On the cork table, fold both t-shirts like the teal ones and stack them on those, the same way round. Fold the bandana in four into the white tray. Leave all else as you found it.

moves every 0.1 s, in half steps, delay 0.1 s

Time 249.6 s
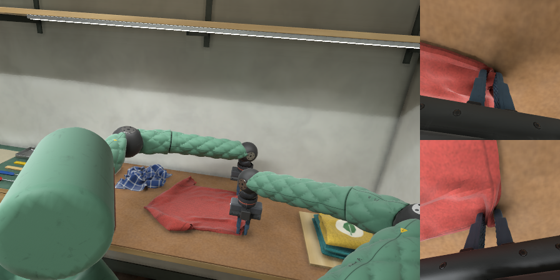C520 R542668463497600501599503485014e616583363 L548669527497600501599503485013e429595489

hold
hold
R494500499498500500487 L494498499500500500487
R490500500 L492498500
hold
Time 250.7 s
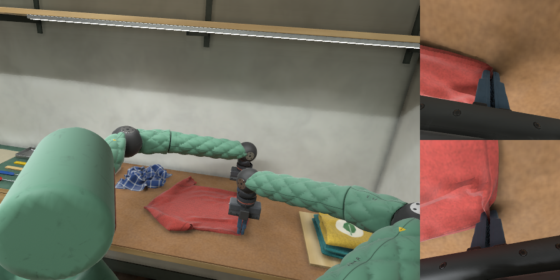C520 R541668463497600500599503485003e615583364 L547669527497600501599503485003e428595489

R486476497e492488508 L489474504500500498500
R483466494503500497500e492486506 L485464505503500495500
R483466492503500497500 L485462503
R485466494503500495500 L487464501503500497500e499490498
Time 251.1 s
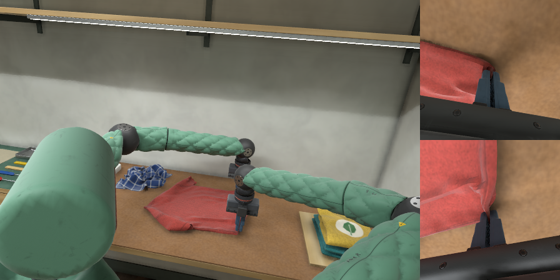C520 R539664462499600502599502485003e614579363 L545664529499600502599502485003e425593489

R486464497 L487464503503500497500
R476458496502500499500 L480458506501500494500
R466450496502500499500 L472450506500500492500
R460446495502500499500e482476516 L466446506500500492500
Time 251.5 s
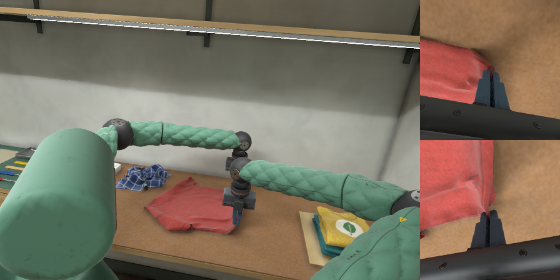C520 R535656462500600504599500485003e613575363 L541656530502600504599499485003e420588489

R458446494504500499500e482474514 L464444506500500492500
R460446495504500499500e482478514 L466446506500500492500
R462446495504500499500e482482514 L468448505499500494500
R462448495e482482514 L470446507499500494500
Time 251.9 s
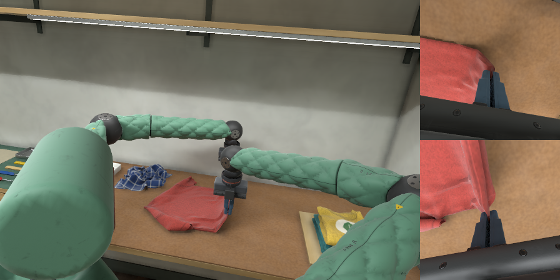C520 R526645461501600507599500485003e609568364 L534645531508600504599493485003e410585490

R462446495504500501500e480480516 L470444505500500492500
R460446495504500499500 L466446506500500492500
R460446495504500499500 L466444504498500491500
R457440498504500499500 L464438506498500489500e466496498
